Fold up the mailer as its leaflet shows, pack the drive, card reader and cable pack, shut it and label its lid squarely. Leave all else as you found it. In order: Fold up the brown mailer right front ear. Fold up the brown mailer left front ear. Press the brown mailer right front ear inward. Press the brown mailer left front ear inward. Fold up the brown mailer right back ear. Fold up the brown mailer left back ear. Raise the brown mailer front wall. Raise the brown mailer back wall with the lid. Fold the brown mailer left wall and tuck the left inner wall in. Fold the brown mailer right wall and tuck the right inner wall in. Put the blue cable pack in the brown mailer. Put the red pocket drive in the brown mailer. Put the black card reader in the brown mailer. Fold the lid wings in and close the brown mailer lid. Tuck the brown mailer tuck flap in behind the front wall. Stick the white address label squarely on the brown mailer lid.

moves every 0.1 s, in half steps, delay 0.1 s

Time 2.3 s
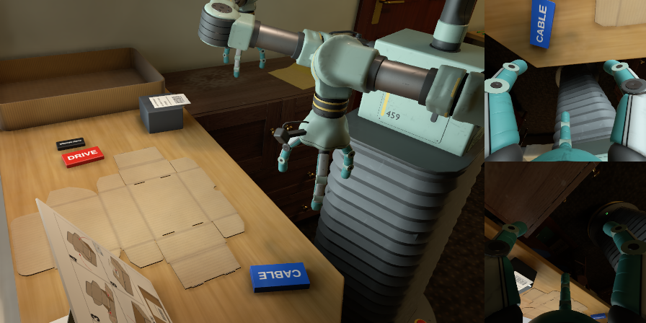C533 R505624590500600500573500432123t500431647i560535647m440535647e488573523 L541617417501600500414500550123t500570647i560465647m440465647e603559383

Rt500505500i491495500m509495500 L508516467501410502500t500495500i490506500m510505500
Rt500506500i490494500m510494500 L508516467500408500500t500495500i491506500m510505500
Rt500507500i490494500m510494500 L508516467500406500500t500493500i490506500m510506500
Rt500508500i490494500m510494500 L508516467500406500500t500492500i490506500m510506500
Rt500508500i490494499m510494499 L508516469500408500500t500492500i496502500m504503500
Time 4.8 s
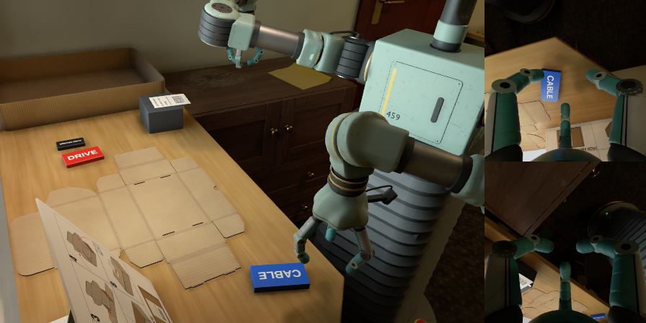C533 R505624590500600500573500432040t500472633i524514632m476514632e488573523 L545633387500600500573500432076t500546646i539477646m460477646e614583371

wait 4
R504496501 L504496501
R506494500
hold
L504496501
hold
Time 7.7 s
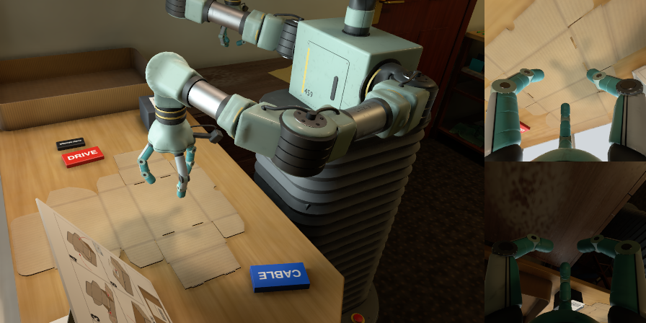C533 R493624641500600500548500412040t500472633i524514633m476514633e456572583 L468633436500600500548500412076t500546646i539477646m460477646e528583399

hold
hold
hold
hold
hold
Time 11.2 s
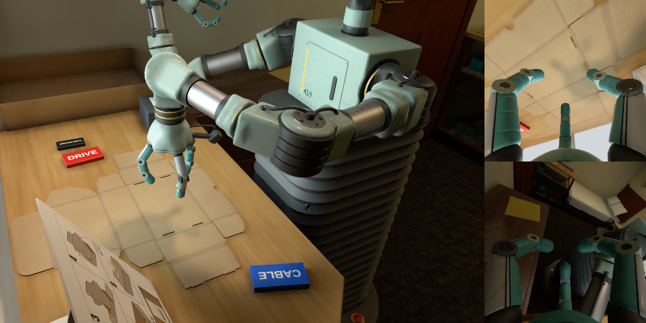C533 R485581589591529530530504405040t500472633i524514633m476514633e458625550 L468633435500600500548500413076t500546646i539477646m460477646e528583398

R495506371504522453500e540574463
R498512370494526454500e542572462
R496500507501498502500
R493500504501498502500
hold
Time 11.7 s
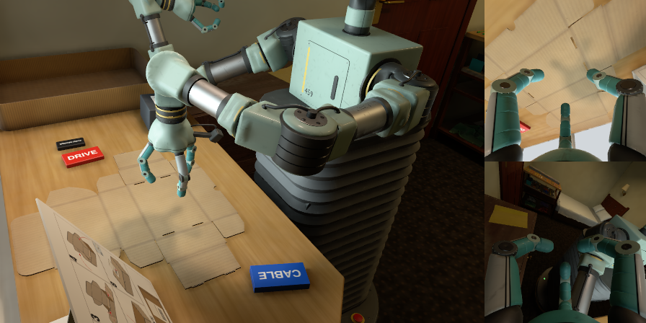C533 R485580582594522527527504404040t500472633i524514633m476514633e459628549 L468633435500600500548500413076t500546646i539477646m460477646e528583399

hold
hold
R504492501
R504486501
R505480503
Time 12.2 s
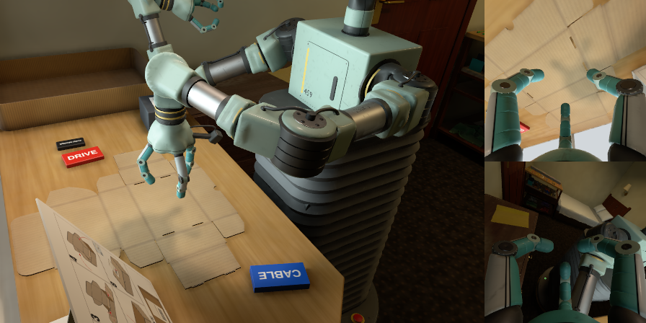C533 R485579582593522528528504404040t500472633i524514633m476514633e459627550 L469633435500600500549500413076t500546646i539477646m460477646e528583398

R503478503
hold
hold
hold
hold
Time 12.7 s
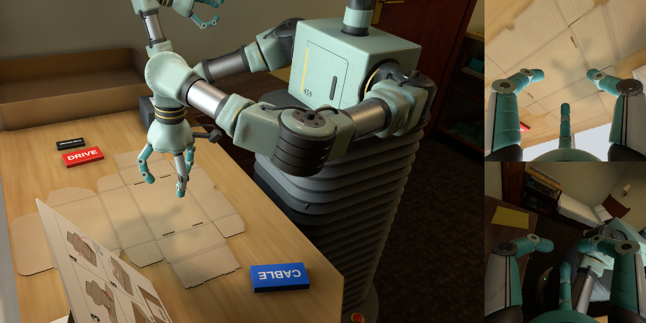C533 R485577582594522528527504404040t500472633i524514633m476514633e458626551 L468633435500600500548500413076t500546646i539477646m460477646e528583398

hold
R505492497504500501500
R508484492511502503500
R512472482520506507500
R518458473532510510500e489474499
R521446461541514514500
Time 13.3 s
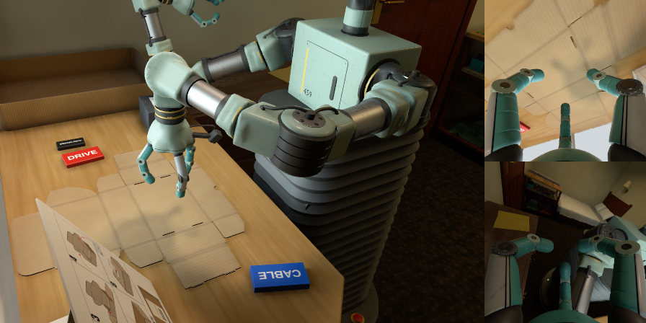C533 R486574580593522528525514404040t500472633i524514633m476514633e458624552 L468633435500600500548500413076t500546646i539477646m460477646e528583398

R528436449552516515500
R533430439563520518500e483454515
R539428428574526520500e484452519
R544430418580530522500e483444523
R548434407587536524500e484440527
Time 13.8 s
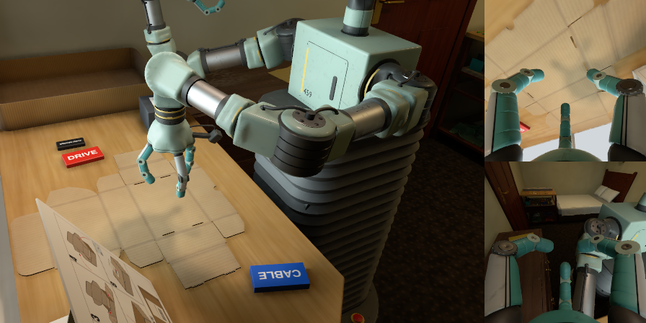C533 R492561568594523524508555417040t500472633i524514633m476514633e454614556 L468633435500600500548500413076t500546646i539477646m460477646e528583398

R552442399592540525500e486438533
R552454391595544524500e488436534
R549468388599548523500
R544484387601552523500
R537500389601556523500
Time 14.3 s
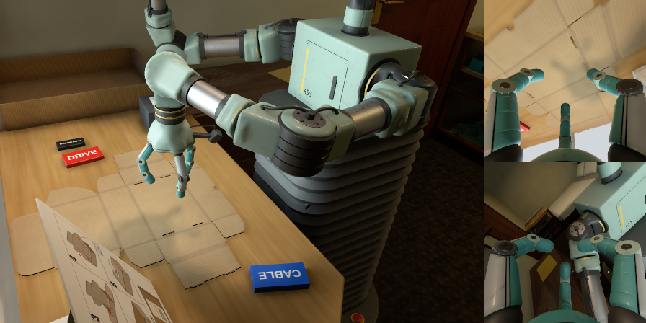C533 R501552547595527513477593471040t500472633i524514633m476514633e452601563 L468633435500600500548500413076t500546646i539477646m460477646e528583398

R529514393599558521500e500442546
R520526397594560518500e503446549
R510536406589560516500e506446552
R503544417584558513500e508452552 Le497502503
R495548429579556510500e509458549 Le499502502
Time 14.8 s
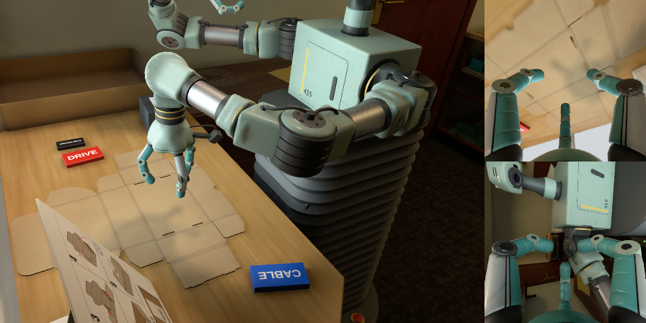C533 R504558526593536497468585542040t500472633i524514633m476514633e452590573 L468633435500600500548500413076t500546646i539477646m460477646e528583398

R490552440571554510500e510466547
R485550452564550508500e511470541
R483546461555544506500e510474539
R484542469547538504500e510476530
R488534476536532503500e509482525
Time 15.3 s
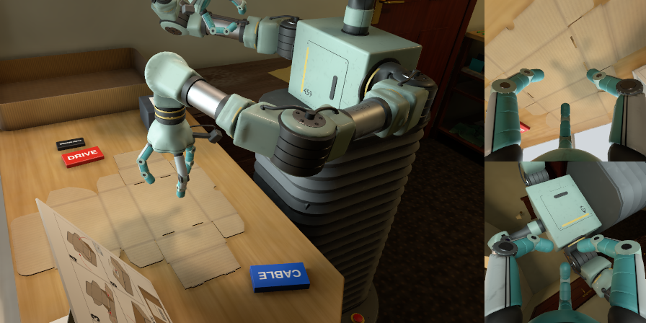C533 R501568516588545485486556582040t500472633i524514633m476514633e454583581 L468633435500600500548500413076t500546646i539477646m460477646e528583398

R490528484528524503500e507488517
R495518491517516502500
R498508494511510501500
R501502498
hold
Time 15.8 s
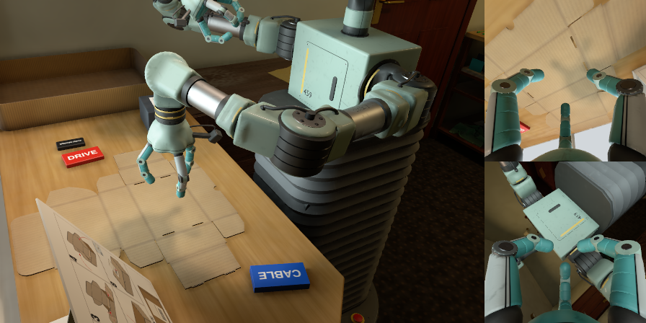C533 R499572514586548481496544590040t500472633i524514633m476514633e455582584 L468633435500600500548500413076t500546646i539477646m460477646e528583398

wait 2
R504500499
R503502497504502501500
R500508494509506502500
R499516490518510504500
R496524486524516504500e495508491
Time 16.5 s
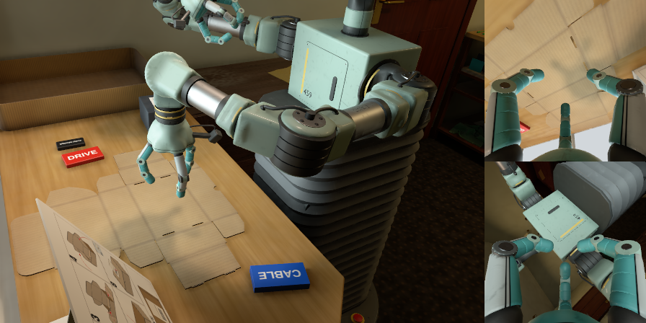C533 R498573514585549480497542591040t500472633i524514633m476514633e455582584 L468633435500600500548500413076t500546646i539477646m460477646e528583398

R493530483532520504500e494512485
R491538482538526504500e494514487
R488546478545530507500e494514487
R486552477552536507500e495510481
R481558474556542508500e493512481
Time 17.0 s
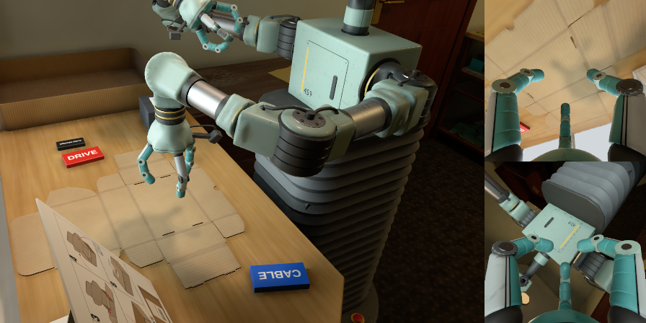C533 R496582510580557480513515598040t500472633i524514633m476514633e455584582 L468633435500600500548500413076t500546646i539477646m460477646e528583398

R478564473560548509500e495514481
R476568471563554510500e492514479
R476574473565558512500e494514477
R472574472566562514500e494516479 Le497500503
R470578475566568514500e494518477
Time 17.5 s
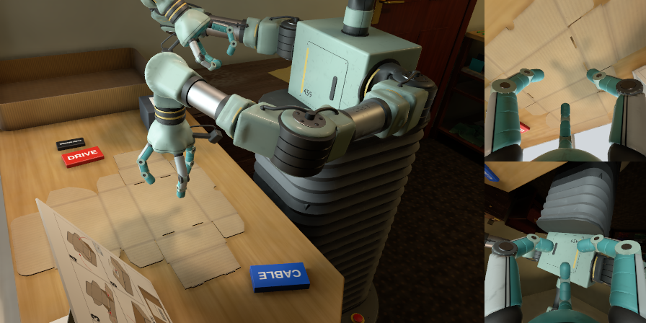C533 R490595505570569481544480588040t500472633i524514633m476514633e453586578 L468633435500600500548500413076t500546646i539477646m460477646e528583398

R468578473564572514500e494518477
R466576474562576515500e494518477
R465576476560580515500e496520476 Le497504503
R465574476556582516500e495522474
R465572478552584517500e496520476
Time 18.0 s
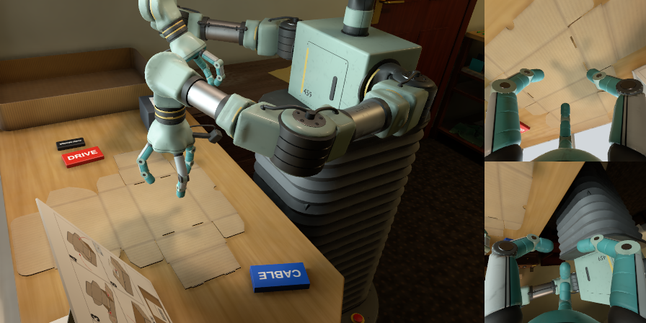C533 R483611500553583483580457541040t500472633i524514633m476514633e453590574 L468633435500600500548500413076t500546646i539477646m460477646e528583398

R463570479548584516500e496522478
R464564481542584518500e497520480
R464558481538582517500
R466556482534580518500
R469550484529576517500
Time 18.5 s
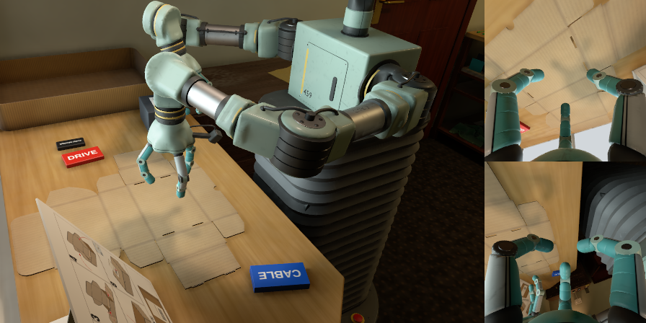C533 R475625496534593485590463478040t500472633i524514633m476514633e452594570 L468633435500600500548500413076t500546646i539477646m460477646e528583398

R471546485523572517500
R472540487519568516500
R474534488514564515500
R478530489512558513500
R481526491509550512500
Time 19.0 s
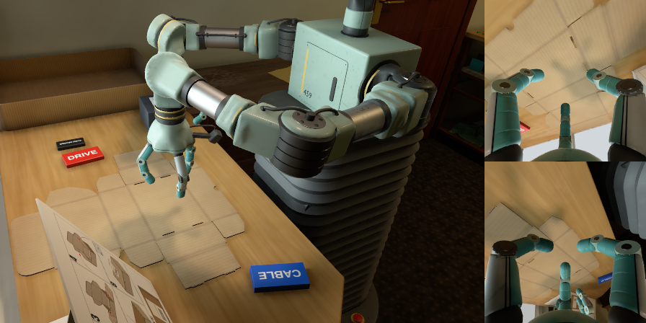C533 R468634493517598487571479433040t500472633i524514633m476514633e452597568 L468633435500600500548500413076t500546646i539477646m460477646e528583398

R485522491506542509500
R488516493504536507500
R490512494503528505500
R495506495502520506500
R497504497
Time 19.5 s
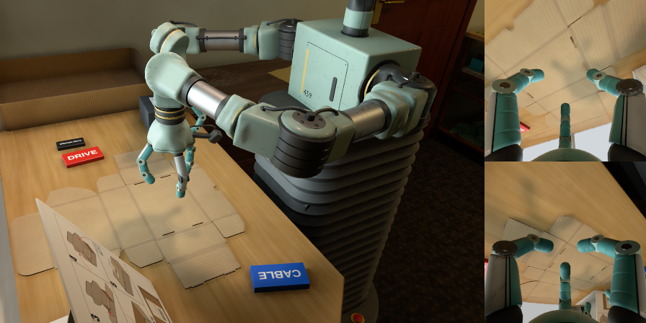C533 R464639492509599488552485416040t500472633i524514633m476514633e452599566 L468633435500600500548500413076t500546646i539477646m460477646e528583398

hold
R502498499
hold
hold
R507512504 L506538498
R512524507 L510578497500498500500
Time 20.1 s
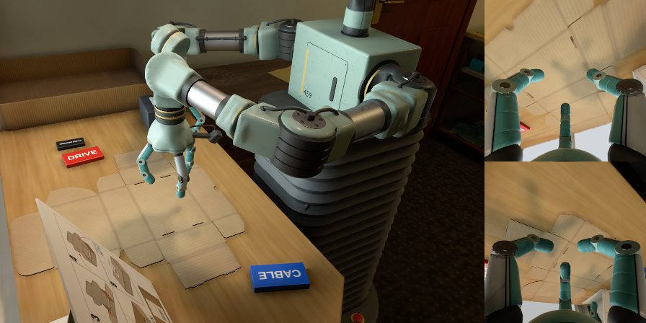C533 R464639492507599488549486414040t500472633i524514633m476514633e452599566 L468634435500600500548500413076t500546646i539477646m460477646e528584398

R510524508 L514614496
R507514504 L514620496500498500500
L510596497
L508566500
L504538501
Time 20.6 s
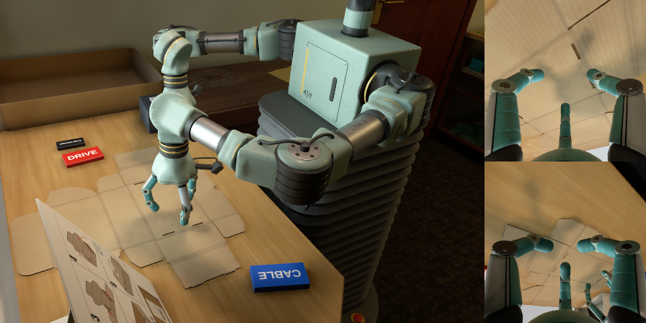C533 R465643493507599488549486414040t500472633i524514633m476514633e452602567 L470654434500600500550500413076t500546646i539477646m460477646e530598397

L504526501
L502518499
L502514499
Li501499501m500499501
hold
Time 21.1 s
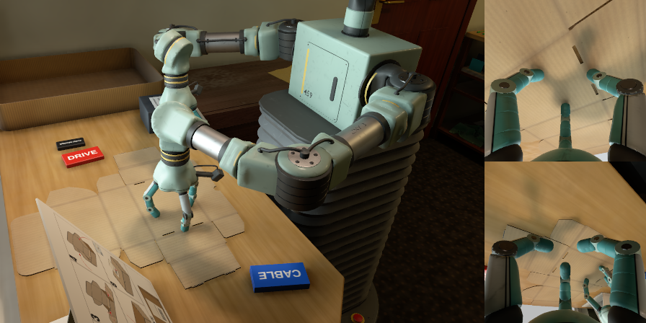C533 R465643493507599488549486414040t500472633i524514633m476514633e452602567 L470657435500600500550500413076t500546646i540478646m460478646e530600397

L504514499
hold
hold
Lt500500501i501499502
hold
hold
R500498500
Li501498501m499498501
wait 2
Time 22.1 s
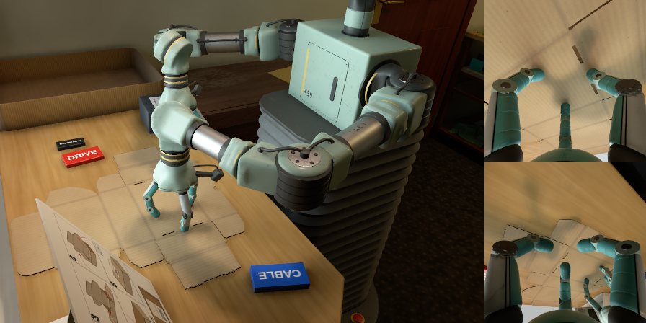C533 R465643493507599488549486414040t500472633i524514633m476514633e452602567 L470657435500600501550501413075t500546647i540477647m461477647e530599397

R502528499
R502558499
R502584499
R502590499 Lt500501500
R502574499
R501554498 Li502498501m498498501
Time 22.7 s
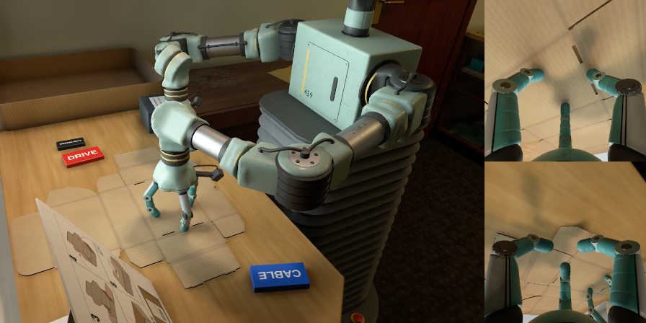C533 R465655493507599488550486414040t500472633i524514633m476514633e454610568 L470657435500600501550501413075t500546647i540477647m461477647e530600397

R505530495
R507514488 Li502497501
R509504485 Lt500501500
R509500487
R508494490495500495500t500499501
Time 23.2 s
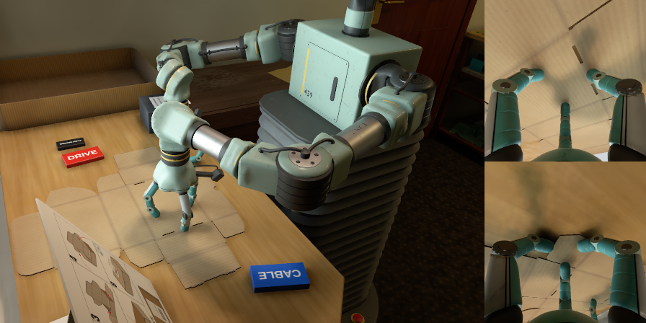C533 R466660491507599488549486414040t500472632i524514633m476514633e454613567 L470657435499600501550501413075t500546647i540477647m461477647e530600397

R505488495487500491500 Lm498497501
R505482495480500489500
R503474497478500487500t500503499
R505466495478500489500t500504499
R508460490480500489500t500506498 Lm497497501
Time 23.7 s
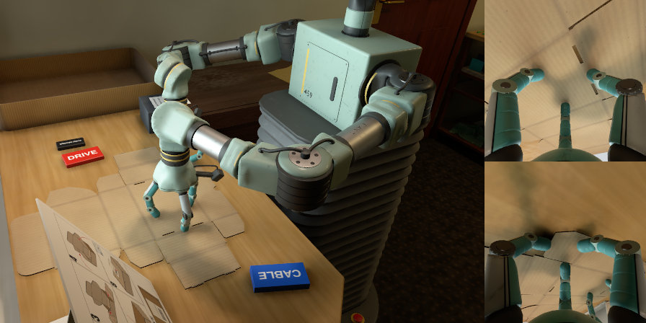C533 R466657491513597477548474416043t500468634i524514633m476514633e456615572 L470657435499600501550501413075t500546647i540478647m461478647e530600397

R512452482485500491500
R516448473488498495500t500507497 Li502496502
R523448461493498496500t500508497 Li502495501
R528452451t500509497 Lm497496500
R534462441495498497500t500508498
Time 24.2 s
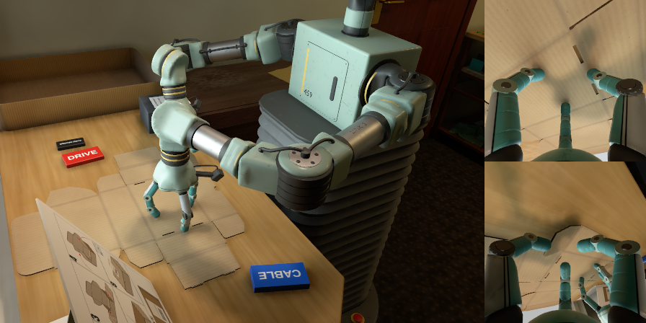C533 R468648487516594471547467418041t500471631i524514633m476514633e455613570 L470657435499600501550501413075t500547647i539478647m460478647e530600397

R538474434493500496500
R540488431493500496500t500501502 Lm497496501
R540500431t500498503 L502516501t500501500i503495502
R537516438t500497503
R532530448t500496503
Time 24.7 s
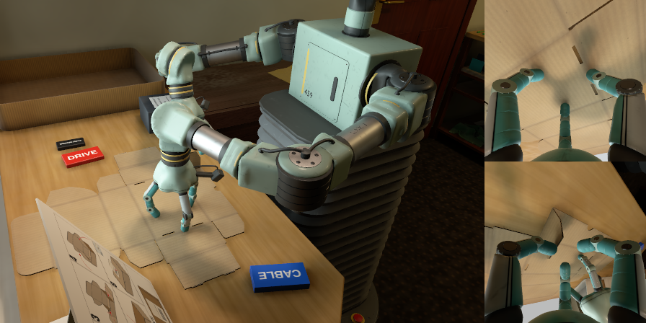C533 R475645475518593468546463419037t500477631i524514633m476514633e454614557 L470657434500600501550501413076t500546646i540477647m460477646e530600397

R525540460t500495503 Li503495501
R518544473t500495503
R511540480
R507536488t500497501 Lm496497501
R506530492t500498500
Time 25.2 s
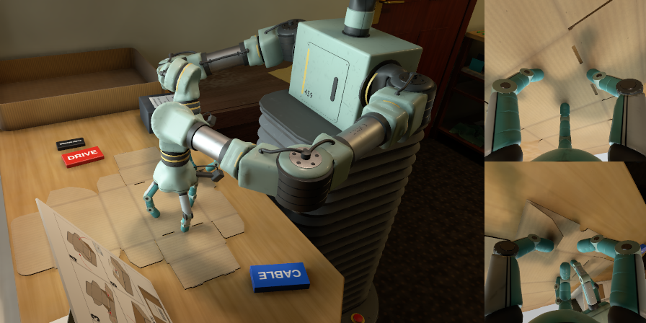C533 R479653468519593468546463419040t500472634i524514633m476514633e456620552 L470657434500600501550501413076t500546646i540477647m461477647e530600397

R505524495
R503502497
R501480502
R494458510t500499500 Lm496498501
R489442520t500500499 Li504495501
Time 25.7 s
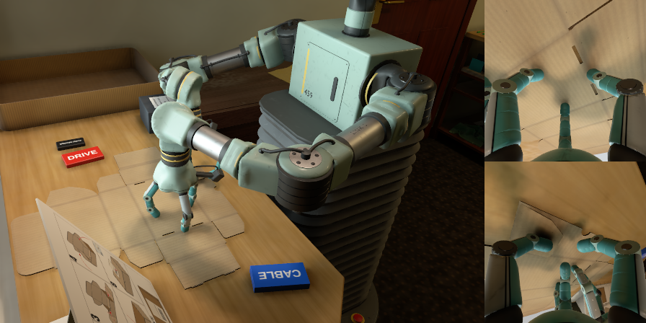C533 R480654467519593468546463419041t500470633i524514633m476514633e456620552 L470657434500600501550501413076t500546646i540477646m461477647e530600397

R482430532
R478426541t500501499
R482442534t500501500 Lm495498501
hold
hold
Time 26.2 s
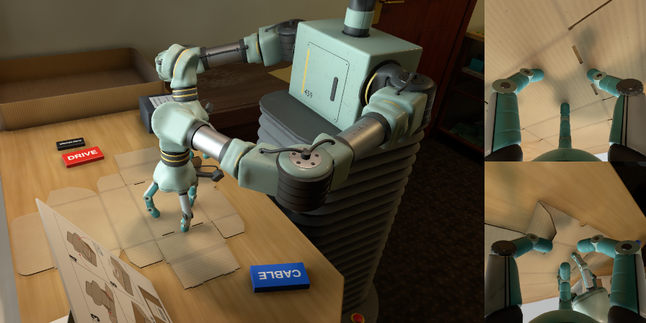C533 R477642473518593467546463419041t500471632i524514633m476514633e453612556 L470657434499600501550501413076t500546646i540477646m460477647e530600397

Lt500500501
hold
hold
hold
hold
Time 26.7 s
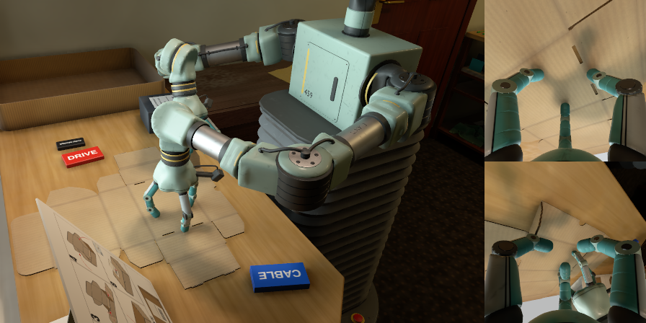C533 R476641473519593468546463420041t500471633i524514633m476514633e453612557 L470657434500600500549501413076t500546647i540477646m460477647e530599397

hold
R492490486503486503500t500495503i507504506m493504506 L502510501t500493494i494503493m506504493
R484482471505472509500t500490510i513508514m487508514 L502502501t500488490i490506489m510506489
R474478455508456514500t500477513i520512513m480512513 L502490501t500488489i488507487m512507487
R469480452511444520500i515509508m485509508 L504468501t500494496i492505493m509505493
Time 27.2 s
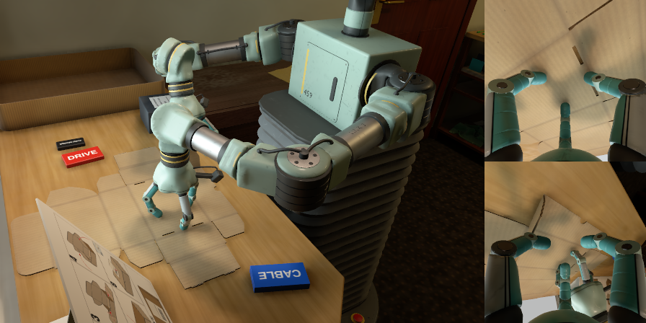C533 R474640470519594472556466425067t500461642i537521644m463521644e452608552 L470658434501600500549500413055t500536638i530482637m470482637e530600397

R467488455512438522500 L508442500t500491497i489507498m511507498
R467498461512434524500 L520424497501500502500t500502501i498501498m502501498
R465506470512434524500t500499500 L555428489505500503500t500497496i498501498m501501498
R465510476512432524500 L594444479510500506500t500494497i493504494m507504494
R464510481512432524500 L629464472514500507500t500487495i482510488m518510488
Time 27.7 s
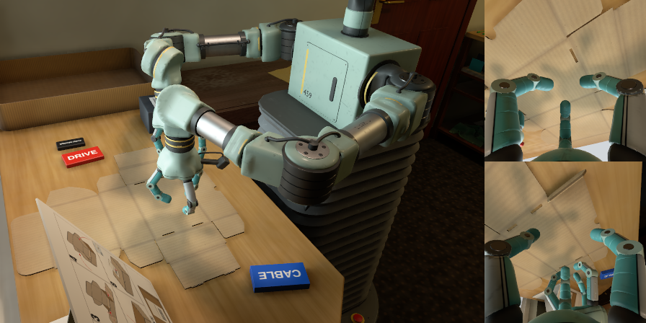C533 R466640463514598488588482455088t500448647i545526647m455526647e452594539 L476646433499600502549503413040t500530634i523486632m476487632e535593392

R464510481512434524500 L645478468515500509500t500501501i501499501m499499501
R459520480512436524500 L637486470515500509500t500503499
R457534480512440522500 L618490477512500507500
R463550487509456516500 L579492485
R471562493505474509500 L542494495504500501500m498499500
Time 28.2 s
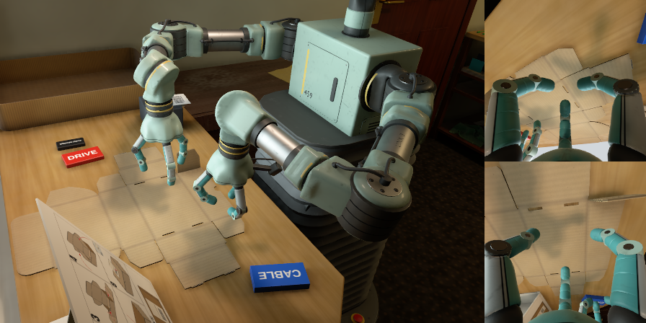C533 R458645459502600499600498495088t500448647i545526647m455526647e455588530 L501643428493599511549513414040t500528633i524486633m476486633e558597378

R484560500 L516496500i501500500
R492552502
R499540502
R502530501
R503526503
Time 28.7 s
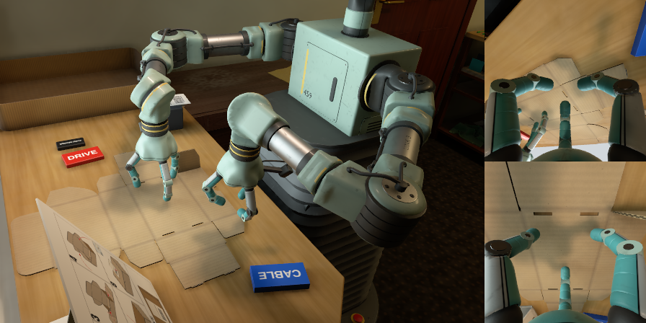C533 R456656459500600500600500500088t500448647i545526647m455526647e455594529 L503643427493599512549514414041t500529633i524486633m476486633e560597377

R503524503
R501522502
R501526504
R501526504
R501526504m499500501
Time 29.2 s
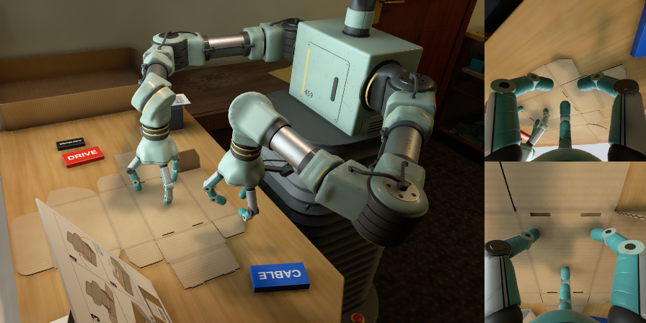C533 R456657458500600500600500499088t500448646i546526646m455526646e455595529 L503643428493599512549514414041t500529633i524486633m476486633e560597377

L498500501
hold
Ri499500502
R501526504m498500501
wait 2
Ri499500502 L497498503
Rm498500501
Rm498500502
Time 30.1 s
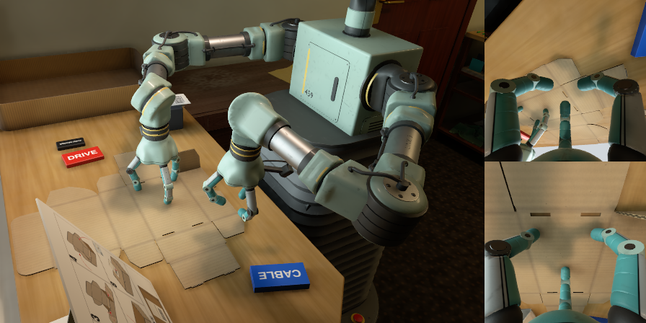C533 R456657458501600500600499499088t500448646i546526646m455526646e455595529 L503643428493599512549514414041t500529633i524486633m476486633e560598377

Ri499500502
Rm497500502 L498500501
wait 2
L499498502
L499512502
Rt500500501m496500501 L499540502
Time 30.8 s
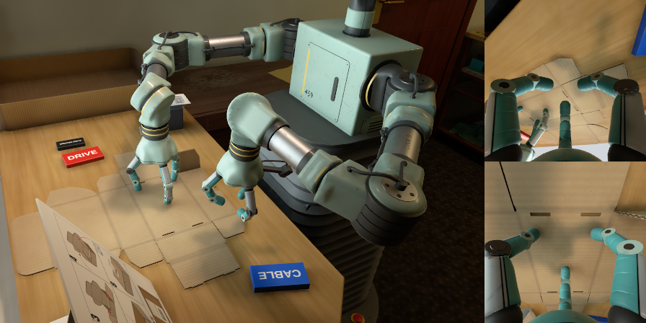C533 R456657458501600500600499499088t500448646i546526646m456526647e455595529 L502643428493599512549514414041t500529633i524486633m476486633e559598377

L500568500
Ri498500502 L500586500
L500584500
Rm495500501 L501568502
L497544505
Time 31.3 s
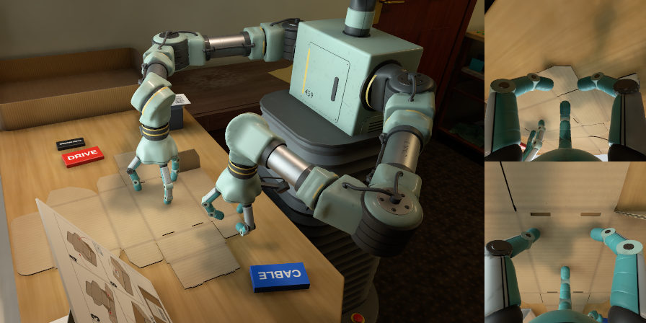C533 R456657458501600500600499500088t500448647i545526647m456526647e455595529 L502656428493599512549514414041t500529633i524486633m476486633e561607378

L494522510
L493510514
Rt500500499 L491502515
L493500512504500501500
Rm494501501 L494494510512500505500
